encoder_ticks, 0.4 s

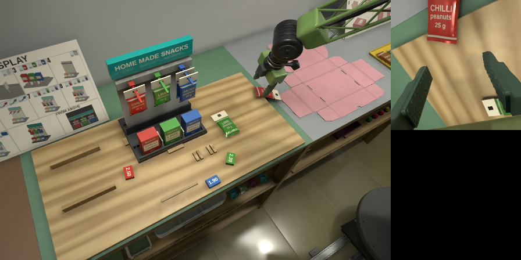R joints 10 43 92 -14 39 149, 933 -187 104, 9 -17 -98, -51 84 -20, 71. Torso joints 554. Base. Camera 1066 561 806, 8 -57 -82, -98 -21 5
2158,2533,3093,1885,2495,3748,71,554,0,0,2048

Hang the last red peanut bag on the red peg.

2230,2532,3113,2140,2467,3608,71,554,0,0,2048
